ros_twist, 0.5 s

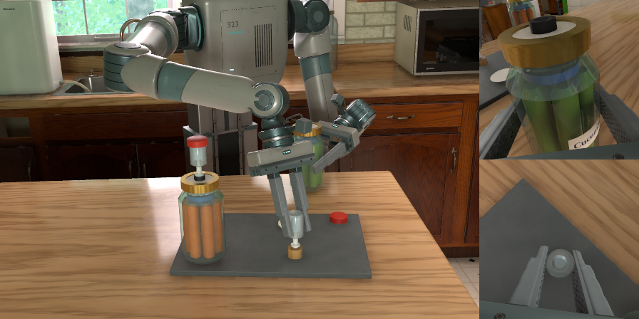R 797 -261 990, 36 1 -93, 5 -100 1, 31. L 480 -46 986, 27 -91 -30, -96 -28 0, 89. Base. Camera 1696 -822 1514, -85 42 -34, 45 89 -4

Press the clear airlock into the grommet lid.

right_twist: {linear: {x: -0.091, y: 0.049, z: 0.142}, angular: {x: 0.00, y: 0.01, z: 0.05}}
right_gripper: {position: 0.021}
left_twist: {linear: {x: 0.000, y: 0.000, z: 0.000}, angular: {x: 0.00, y: 0.00, z: 0.00}}
left_gripper: {position: 0.079}
cmd_vel: {linear: {x: 0.000, y: 0.000}, angular: {z: 0.000}}
